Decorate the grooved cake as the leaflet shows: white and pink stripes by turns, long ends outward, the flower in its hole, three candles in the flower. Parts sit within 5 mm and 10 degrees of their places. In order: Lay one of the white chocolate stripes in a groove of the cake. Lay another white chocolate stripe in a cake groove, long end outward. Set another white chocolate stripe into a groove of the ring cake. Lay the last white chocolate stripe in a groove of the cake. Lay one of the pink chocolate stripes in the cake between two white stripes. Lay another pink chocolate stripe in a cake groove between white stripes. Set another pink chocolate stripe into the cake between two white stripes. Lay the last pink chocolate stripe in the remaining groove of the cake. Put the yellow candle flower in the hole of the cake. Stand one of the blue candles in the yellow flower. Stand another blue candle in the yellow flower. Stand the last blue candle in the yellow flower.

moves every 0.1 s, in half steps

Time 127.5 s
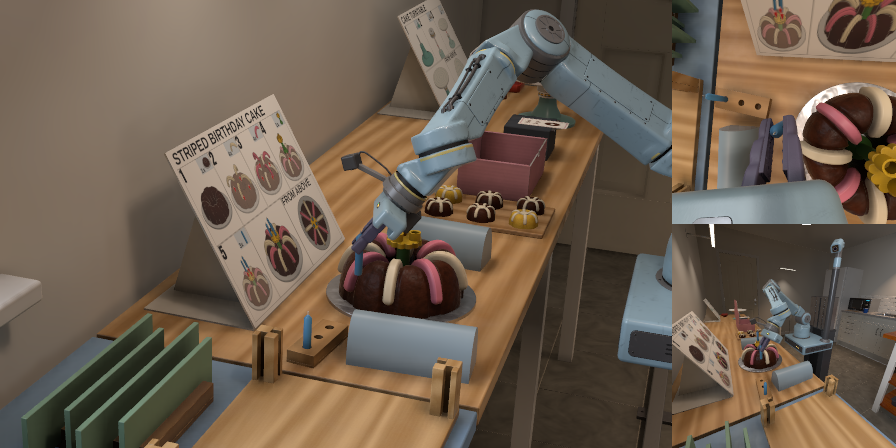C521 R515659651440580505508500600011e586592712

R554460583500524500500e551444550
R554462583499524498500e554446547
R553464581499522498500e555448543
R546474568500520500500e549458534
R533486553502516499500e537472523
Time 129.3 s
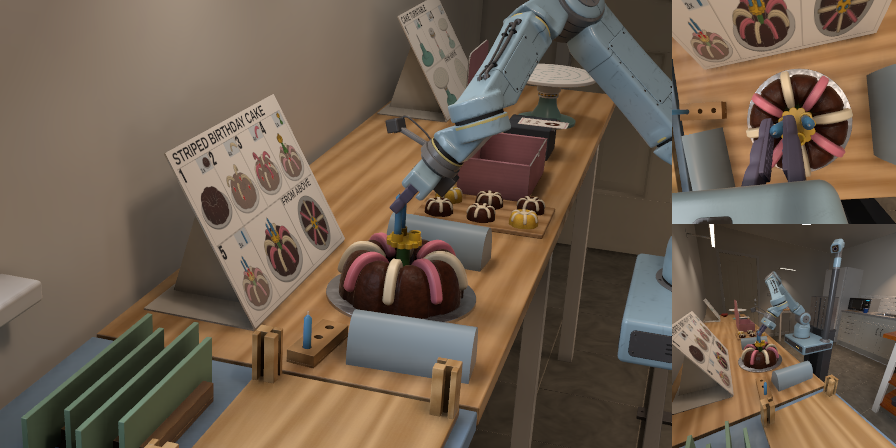C521 R530652675443580519531500595011e601577726

R500514500
R500510500
R500508500
hold
hold
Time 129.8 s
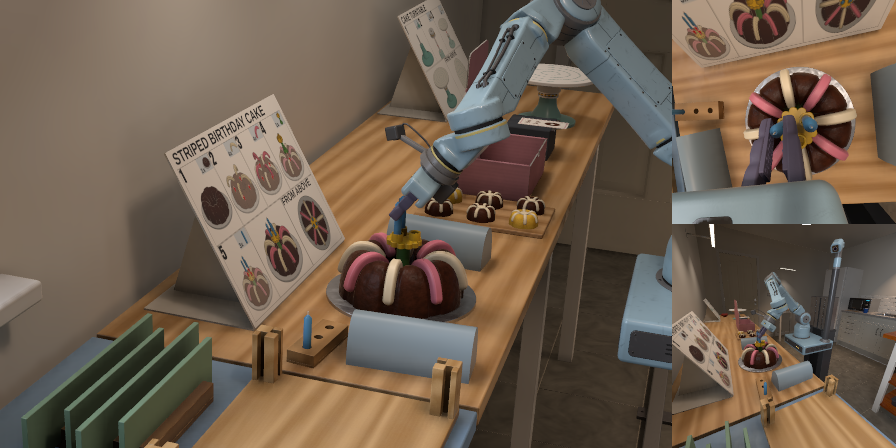C521 R530655675443580519531500595011e600578726

hold
hold
hold
R500500500500500500506
hold
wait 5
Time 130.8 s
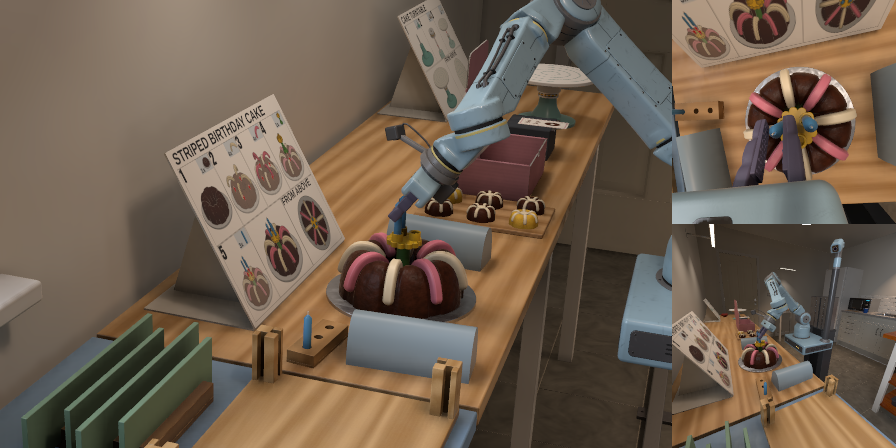C521 R530655675443580519531500595017e600578726

R504494501
R511484501
R517470493500498500500
R515464479501496502500e515482496
R493478452501490504500e491502482
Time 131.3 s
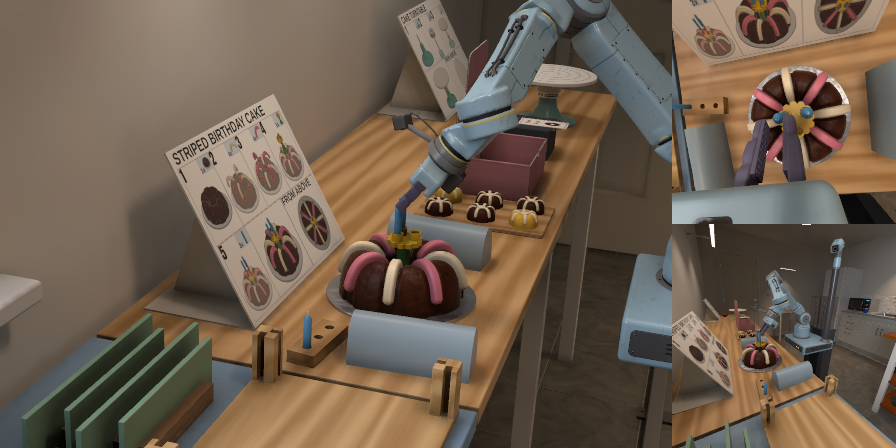C521 R533649673442580518530500595017e603575725

R467502430501482504504
R450520416502478506500
R443528414500476508500e446548453
R440532411500476506500e444556453
R438536411500476506500e445560449
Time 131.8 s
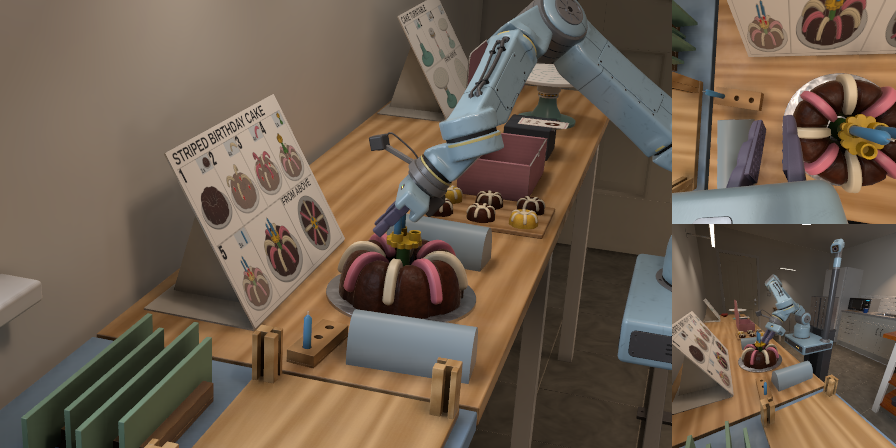C521 R520654651436577507510500599021e591585713

R439534413500476508500e450560447
R439536413500476508500e454564446
R439538413500476506500e458568445
R440538417500476506500e462570446
R447536427498478507500
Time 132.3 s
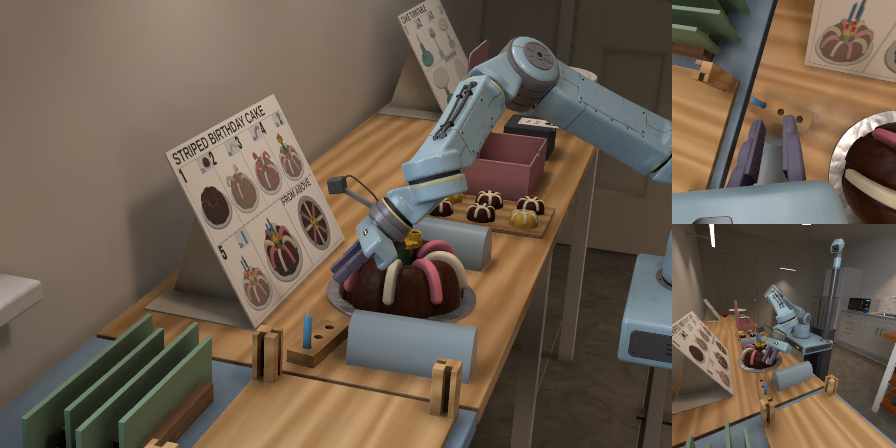C521 R504664627432573492488500599021e579603698

R458532443498484507500
R472522466499490504500
R486512485
R495504497
hold
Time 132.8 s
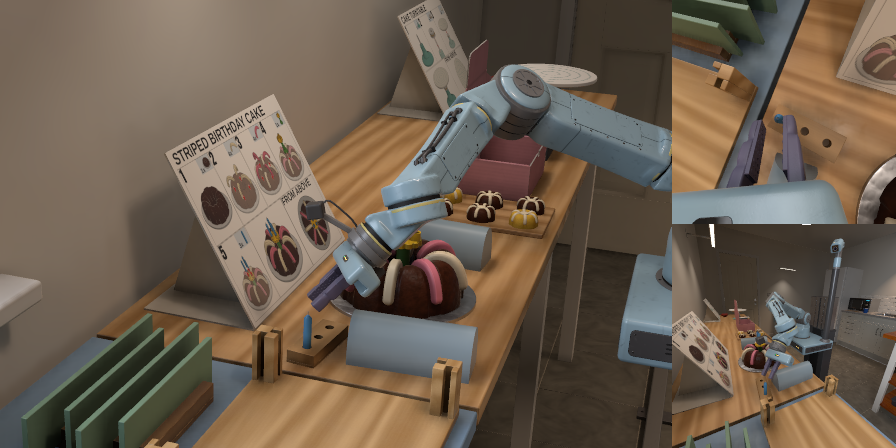C521 R497669619431571486480500598021e576611691

hold
hold
R498508501
R494518502
R491530498
R489536497e490530494
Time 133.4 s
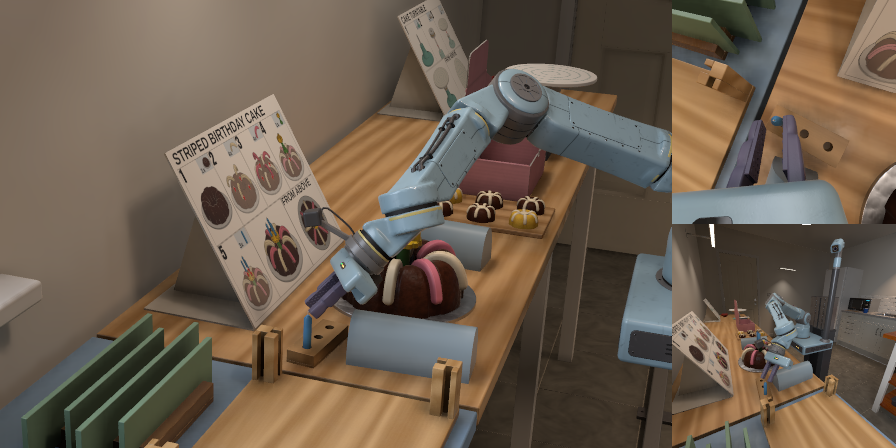C521 R496673619431571486480500598021e575613691

R488534495e490530494
R491528496e492524494
R496518495
R498512494
hold
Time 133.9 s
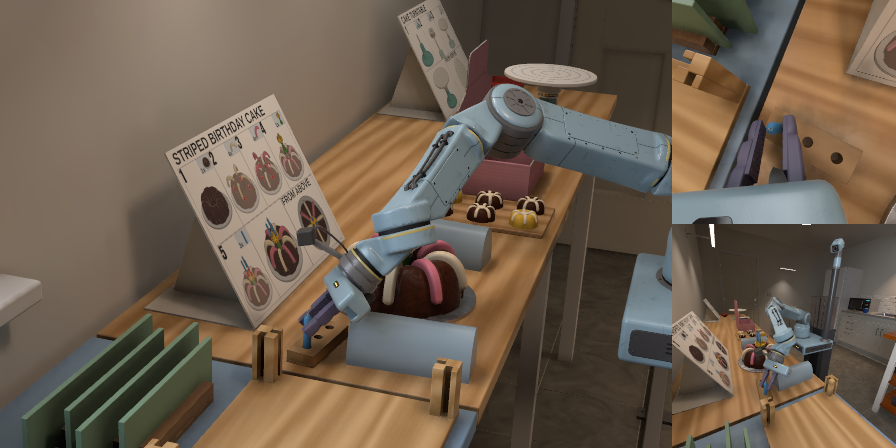C521 R494679618431571486480500598021e573619689

hold
R499506496500500500488
hold
hold
hold
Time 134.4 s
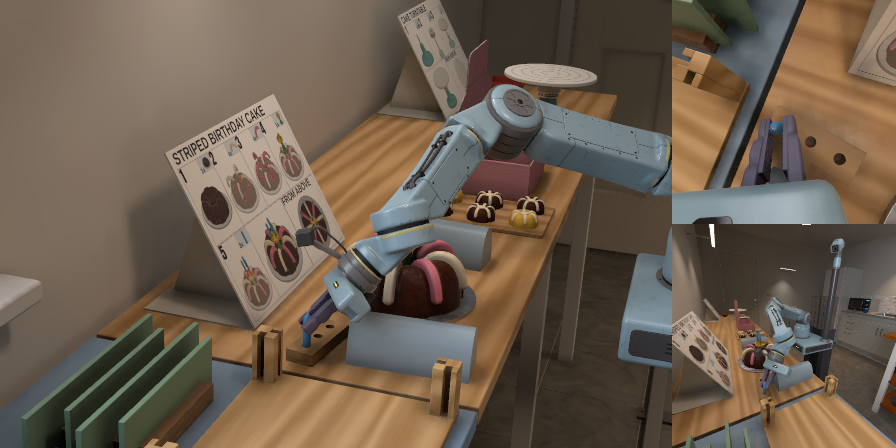C521 R494679618432572485479500598011e573619689

hold
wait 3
R499494496
R499484496
R501470502
R505462511501504502500
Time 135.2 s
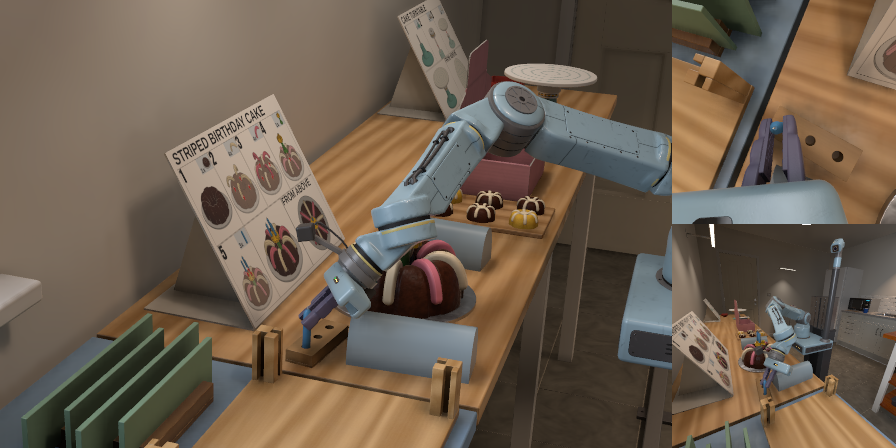C521 R494676617431571486480500598011e574617689

R524458533501510502500
R542456557500514500500e520438551
R554454576500518500500e526432564
R558458582500520500500e533428561
R562460583500522500500e540428555
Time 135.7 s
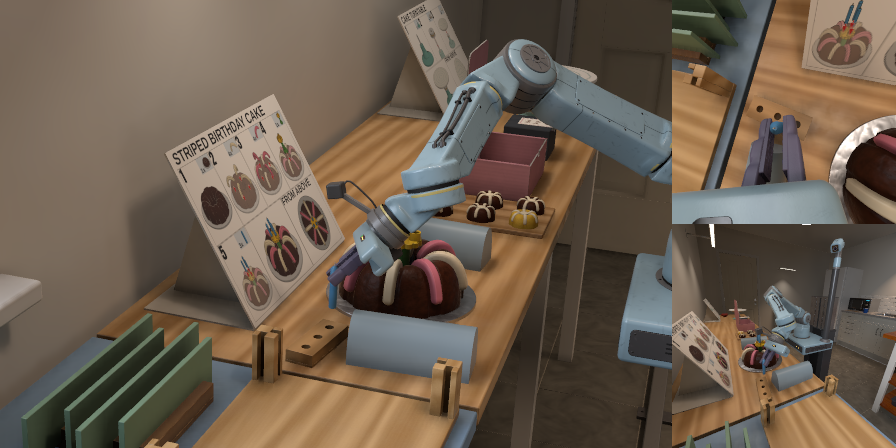C521 R505664633429570495493500600011e580600702

R562460585500522500500e545430552
R562460585499522498500e549434551
R562460585499524498500e552436548
R563462586502524499500e556438545
R563462586502522499500e560440544
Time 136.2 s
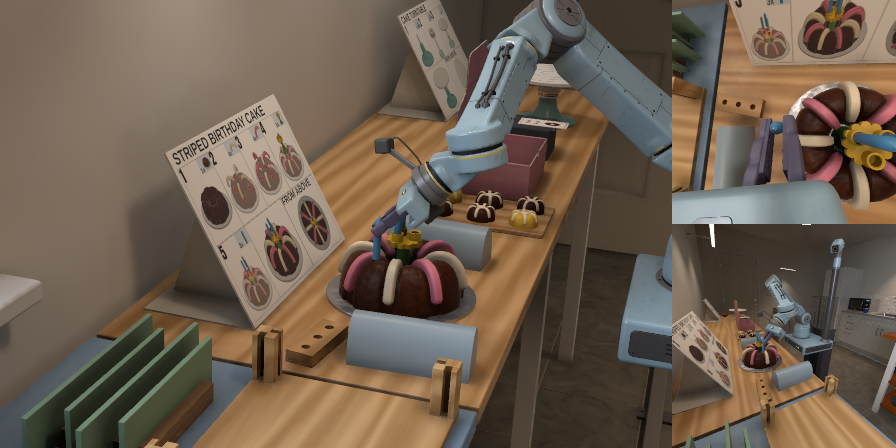C521 R522653656430570510514500599011e594582715

R563468586499522498500e563444543
R562474583499522498500e562450537
R549486565500518500500e547466527
R533500545502512499500
R516508522501506498500
